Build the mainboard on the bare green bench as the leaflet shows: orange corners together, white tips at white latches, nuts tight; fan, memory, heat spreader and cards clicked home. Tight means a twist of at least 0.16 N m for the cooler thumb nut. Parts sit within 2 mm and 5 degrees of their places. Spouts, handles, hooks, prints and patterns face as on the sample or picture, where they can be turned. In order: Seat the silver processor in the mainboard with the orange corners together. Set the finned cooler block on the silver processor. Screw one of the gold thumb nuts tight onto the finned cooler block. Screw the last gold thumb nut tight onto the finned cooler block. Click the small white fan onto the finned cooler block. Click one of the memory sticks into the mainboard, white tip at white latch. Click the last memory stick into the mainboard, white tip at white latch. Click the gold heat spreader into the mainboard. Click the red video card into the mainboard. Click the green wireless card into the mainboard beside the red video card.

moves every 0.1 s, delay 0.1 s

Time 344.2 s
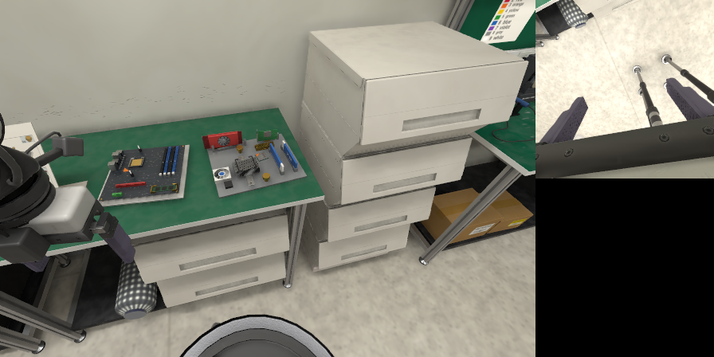C547 R437590285500600499599500511110e421563202

hold
B504502500
B514507500
B527515500
B539521500
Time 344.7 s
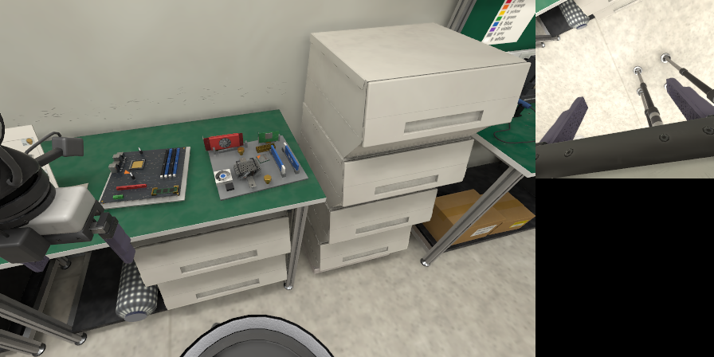C547 R437589285499600500599501511110e420563203

B548526500
B552528500
B552528500
B547525500
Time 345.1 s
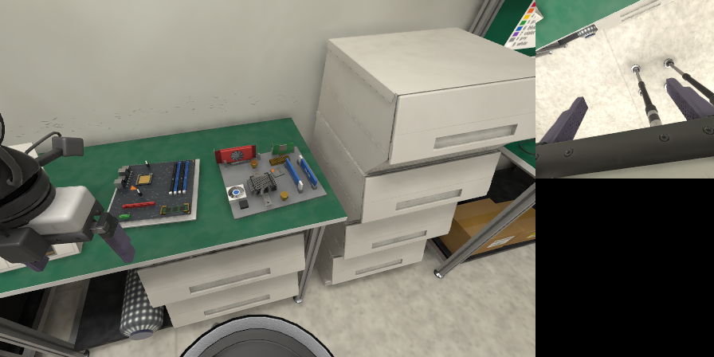C547 R437590285500600499599500511110e421563202

B538520500
B526513500
B512506500
hold
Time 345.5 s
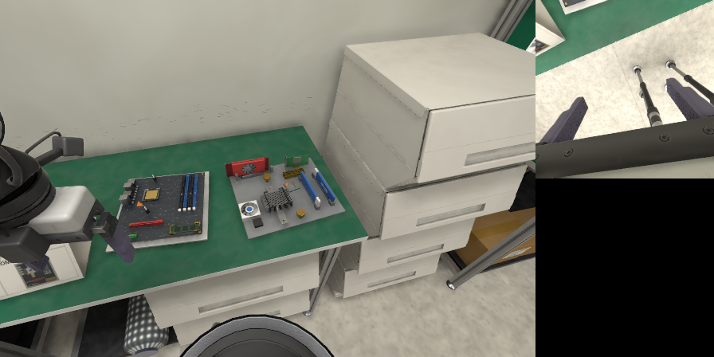C547 R437590285500600499599500511110e422563201

hold
hold
hold
hold
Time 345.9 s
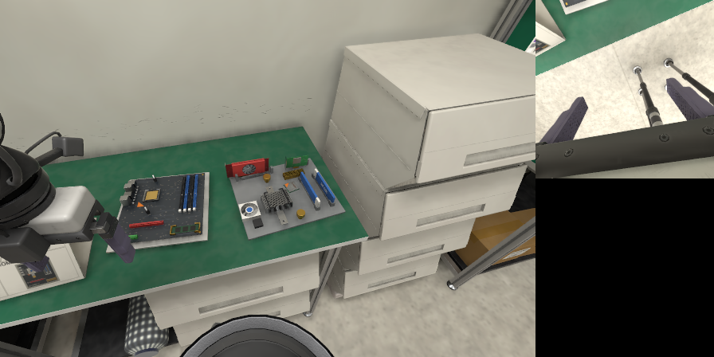C547 R437590285500600499599500511110e421563202

hold
R506503506500503500460e501491502
R514507515500506500460e502479507
R524513525500510500460e502468517
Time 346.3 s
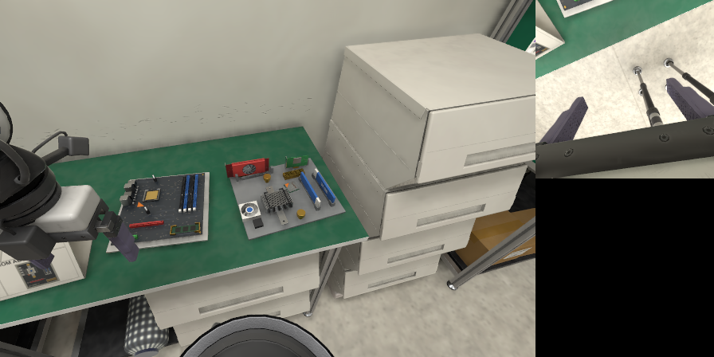C547 R438590287500600499600500508110e421562203

R531517533500513500500e495473531
R537520539500515500500
R540522543501516499460e481503561
R541523543501517499460
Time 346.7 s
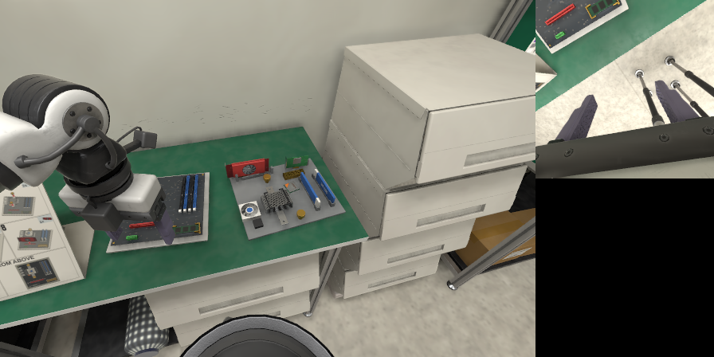C547 R452598301499600499599501489074e419552216

R541522543501517500500
R541522543501517500500
R541522544500517500500
R541522544500517499500e508503569
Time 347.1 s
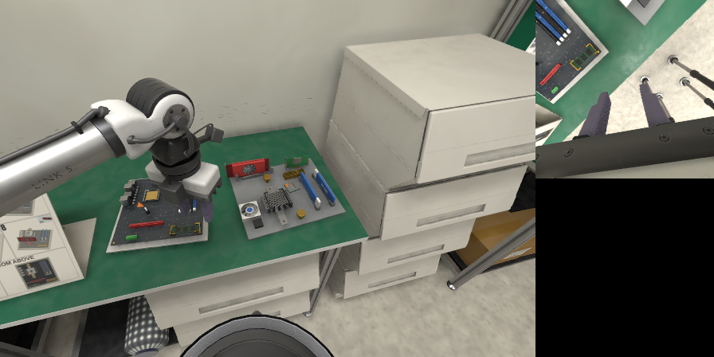C547 R471609322499600499592500462041e415554252

R541522544501518499500
R541522543501518500500
R541522543501517500500
R541523544501517500500e525513559
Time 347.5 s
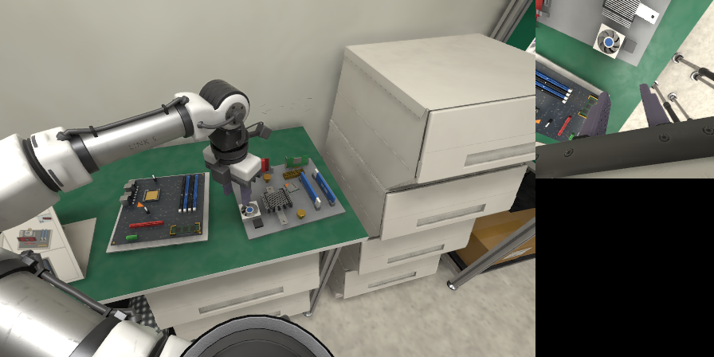C547 R486617337500600499582500442041e419556273

R541522544501517500500e529513556
R541522544501517500500e532514552
R540523544501517499500e534518548
R539523543501517499500e536520544
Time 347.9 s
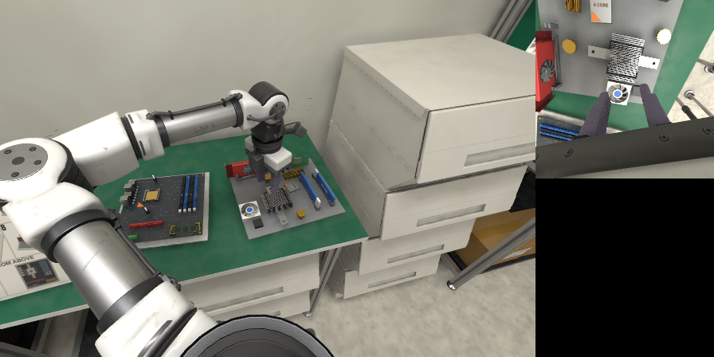C547 R503626356500600499565500424041e431561297

R538522541501516500500e538518540
R532522535501513500500e533516531
R523523526501510500500e526514522
R513520516501506500500
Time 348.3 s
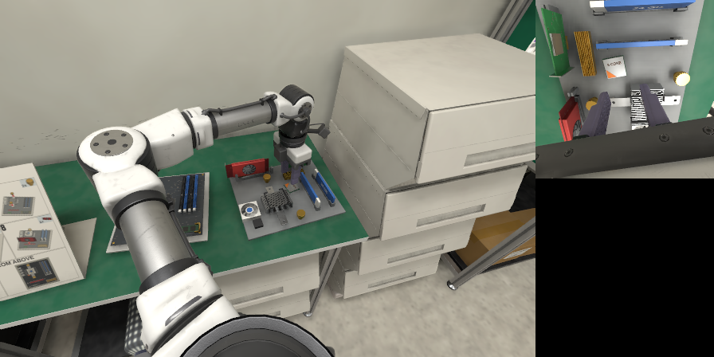C547 R518635371500600500547500412041e447569314

R506514508
R501507503
R500503500500500500500
hold
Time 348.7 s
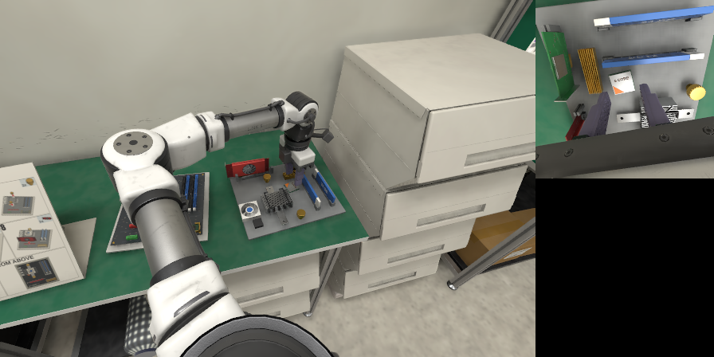C547 R521640374500600500544500410041e451573318

hold
R497507501
R495515502
R496520502
